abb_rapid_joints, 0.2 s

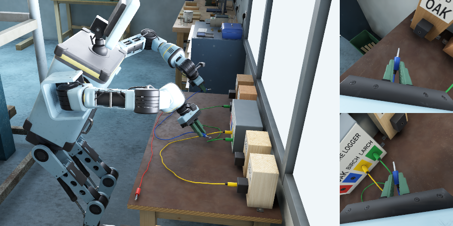R joints 126 17 -111 99 -127 79 127, 605 -80 78, 63 -17 -76, -50 -83 -23, 14. L joints 136 60 -124 102 -126 66 83, 599 453 78, 49 38 -79, 51 -86 -9, 14. Torso joints 389. Base. Camera 598 -1494 879, -9 89 -45, 99 11 2
T_ROB_R: MoveAbsJ [126.3,17.3,-110.9,99.1,-126.5,78.6,126.7], vmax, fine, tool0;
T_ROB_R: g_MoveTo 13.9;
T_ROB_L: MoveAbsJ [136.4,60.4,-124.2,101.8,-125.7,65.8,82.7], vmax, fine, tool0;
T_ROB_L: g_MoveTo 14.5;
Set_torso [389.3];
Set_base [0.0,0.0,0.0];

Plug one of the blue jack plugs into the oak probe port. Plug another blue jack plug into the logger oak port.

T_ROB_R: MoveAbsJ [124.9,12.6,-109.6,93.4,-127.6,72.4,120.8], vmax, fine, tool0;
T_ROB_R: g_MoveTo 0.5;
T_ROB_L: MoveAbsJ [136.1,62.0,-124.1,99.8,-125.5,59.2,73.3], vmax, fine, tool0;
T_ROB_L: g_MoveTo 0.0;
Set_base [0.2,0.0,0.0];
